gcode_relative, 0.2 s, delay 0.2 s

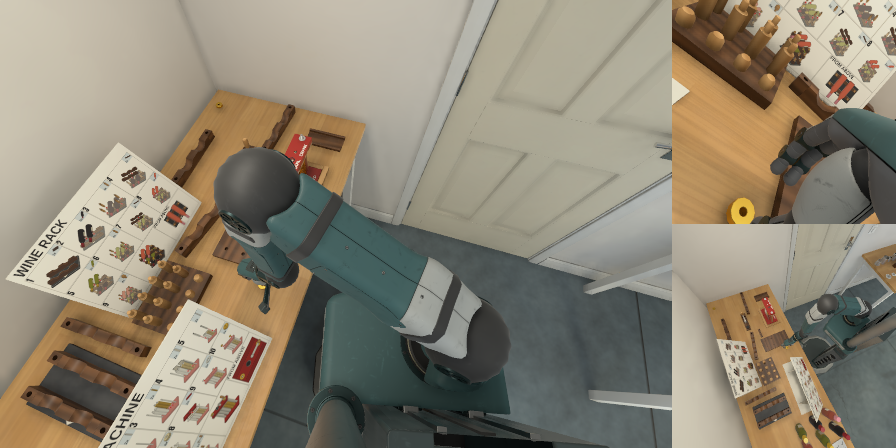R 232 420 73, 0 0 -100, 41 91 0, 40, tips 15 19 124, 24 74 125, 6 74 125. Base. Head 4 64. Camera 2 177 929, 44 3 -90, 6 -100 0

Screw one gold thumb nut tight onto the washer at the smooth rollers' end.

G91 G1 X-0.2 Y0.6 Z-23.7 A0.0 B0.0 C0.0 S39.9
